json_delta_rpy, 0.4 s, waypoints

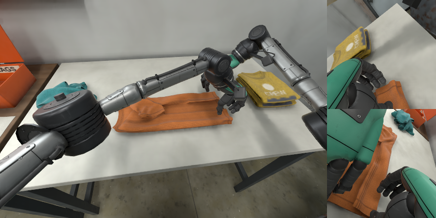R 617 -252 51, 0 1 -100, 0 100 1, 36, tips 15 21 125, 21 72 126, 4 72 125, -13 73 122, -28 74 109. L 488 -259 53, -1 0 -100, -18 98 0, 35, tips 15 -21 124, 21 -72 126, 4 -72 125, -13 -72 122, -28 -75 110. Base. Head -4 36. Camera 176 -6 422, 67 -6 -74, -7 -100 1

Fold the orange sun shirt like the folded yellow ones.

{"right": {"position": {"x": -5.9, "y": 13.2, "z": -28.7}, "rotation": {"roll": -0.1, "pitch": -0.4, "yaw": 1.0}, "thumb": {"thumb_x": 0.2, "thumb_y": -0.1, "thumb_z": 0.0}, "index": {"index_x": 0.0, "index_y": 0.1, "index_z": 0.0}, "middle": {"middle_x": 0.0, "middle_y": 0.1, "middle_z": 0.0}, "ring": {"ring_x": 0.0, "ring_y": 0.1, "ring_z": 0.0}, "little": {"little_x": 0.1, "little_y": 0.2, "little_z": 0.0}}, "left": {"position": {"x": -3.1, "y": 8.7, "z": -31.2}, "rotation": {"roll": 0.5, "pitch": -0.5, "yaw": -2.4}, "thumb": {"thumb_x": 0.1, "thumb_y": 0.1, "thumb_z": 0.0}, "ring": {"ring_x": 0.0, "ring_y": -0.5, "ring_z": 0.0}, "little": {"little_x": 0.1, "little_y": -0.2, "little_z": 0.0}}}
